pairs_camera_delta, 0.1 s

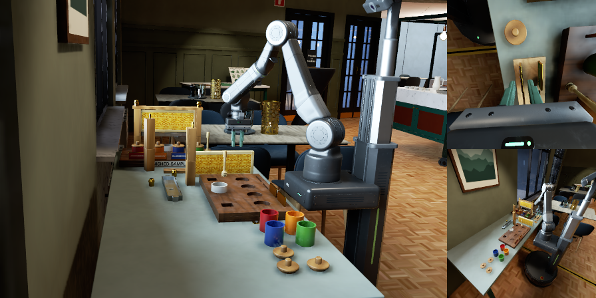R 64 -23 2066, -4 98 21, -98 0 -20, 26. Base. Camera 503, 4 -98 -22

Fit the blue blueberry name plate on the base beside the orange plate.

position x=+0 y=+25 z=+6 rotation rx=+0.0 ry=-0.4 rz=-0.1 | base forward=+0 left=+0 turn_left=+0.0
